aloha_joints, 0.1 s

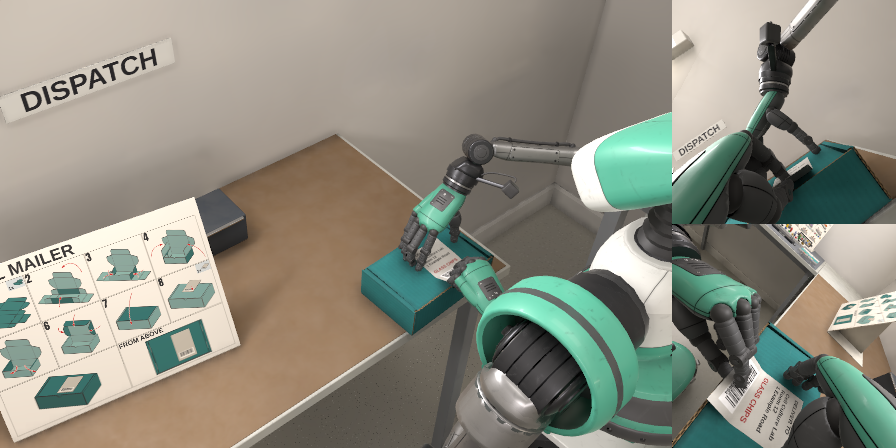R joints 55 43 -62 99 90 -68 -47, 433 -67 84, -1 0 -100, -2 100 0, 96, tips 15 -9 124, 21 103 125, 4 103 125, -13 104 122, -28 102 103. L joints 13 26 -76 118 113 66 -95, 359 -62 76, 72 -18 -66, -66 11 -75, 0, tips 18 -49 119, 15 -61 126, 7 -45 62, -10 -43 56, -22 -42 51. Torso joints 328. Base. Camera -209 762 1137, 54 -48 -69, -65 -76 1
[0.222, 0.448, -1.326, 2.056, 1.975, 1.157, -1.662, 0.00, 0.018, -0.049, 0.119, 0.015, -0.061, 0.126, 0.007, -0.045, 0.062, -0.010, -0.043, 0.056, -0.022, -0.042, 0.051, 0.955, 0.743, -1.077, 1.727, 1.572, -1.186, -0.821, 1.00, 0.015, -0.009, 0.124, 0.021, 0.103, 0.125, 0.004, 0.103, 0.125, -0.013, 0.104, 0.122, -0.028, 0.102, 0.103, 0.328, 0.000, 0.000, 0.000]

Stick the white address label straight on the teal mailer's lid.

[0.223, 0.445, -1.322, 2.049, 1.989, 1.158, -1.670, 0.00, 0.016, -0.044, 0.121, 0.018, -0.045, 0.121, 0.007, -0.045, 0.062, -0.011, -0.043, 0.055, -0.021, -0.041, 0.051, 0.958, 0.736, -1.081, 1.717, 1.568, -1.190, -0.820, 1.00, 0.015, -0.009, 0.123, 0.021, 0.103, 0.125, 0.004, 0.103, 0.125, -0.012, 0.104, 0.122, -0.028, 0.103, 0.103, 0.327, 0.000, 0.000, 0.000]
